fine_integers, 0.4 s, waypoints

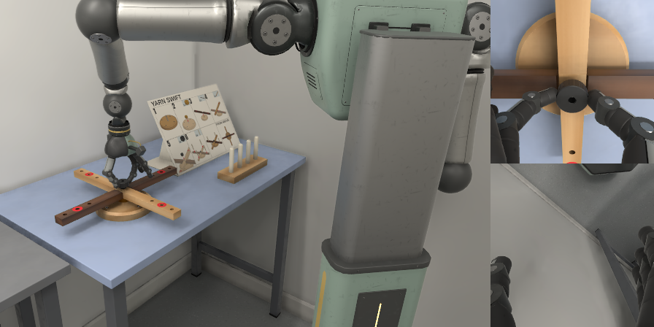R 366 -237 905, 1 0 -100, 0 100 0, 126, tips 0 -75 145, 23 74 147, 0 74 147, -23 74 147. L 325 591 921, 0 0 -100, -66 75 0, 27, tips 0 23 145, 23 -83 143, 0 -22 146, -23 -87 141. Base. Camera -853 467 1477, 90 -19 -39, -18 -98 5
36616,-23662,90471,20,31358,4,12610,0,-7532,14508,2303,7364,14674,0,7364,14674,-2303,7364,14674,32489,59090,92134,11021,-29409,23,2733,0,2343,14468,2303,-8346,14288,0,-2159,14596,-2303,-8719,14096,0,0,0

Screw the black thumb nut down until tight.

36614,-23684,90466,21,31359,29,12610,0,-7528,14510,2303,7360,14675,0,7360,14675,-2303,7360,14675,32583,59031,92213,-2811,-31333,3,1269,0,858,13955,2303,-7826,14479,0,110,13735,-2303,-8352,14295,15,-1,-2
